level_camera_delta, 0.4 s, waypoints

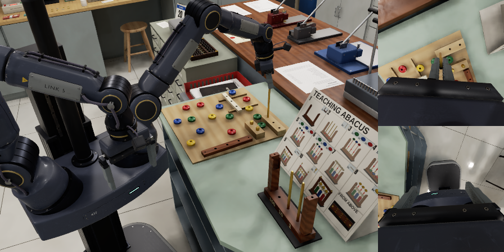R -191 573 644, 0 100 0, -77 0 -63, 110. L 274 684 1245, 20 98 -3, -15 0 -99, 7. Base. Camera 1613, -5 57 82, 100 9 0

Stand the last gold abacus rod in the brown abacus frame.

R500500500500500500500 L502411494500500500493 B500500500
